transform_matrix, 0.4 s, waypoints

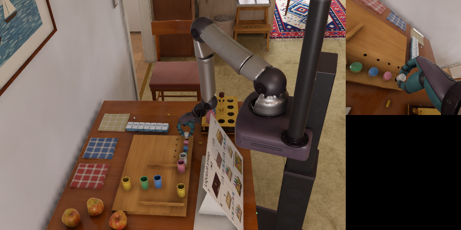R 450 -122 57, 0 0 -100, 100 4 0, 18, tips 15 31 124, 24 63 125, 7 64 125, -10 41 58, -21 40 52. Base. Camera -72 1106 1200, 34 -72 -61, -92 -38 -7
matrix: -0.035 0.999 0.002 0.450 0.999 0.035 0.000 -0.122 0.000 0.002 -1.000 0.057; gripper: 0.018; thumb: 0.015 0.031 0.124; index: 0.024 0.063 0.125; middle: 0.007 0.064 0.125; ring: -0.010 0.041 0.058; little: -0.021 0.040 0.052
base: 0.000 0.000 0.000

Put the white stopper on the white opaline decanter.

matrix: -0.012 1.000 0.002 0.446 1.000 0.012 -0.001 -0.158 -0.001 0.002 -1.000 0.145; gripper: 0.003; thumb: 0.016 0.037 0.122; index: 0.023 0.060 0.124; middle: 0.006 0.060 0.124; ring: -0.010 0.041 0.057
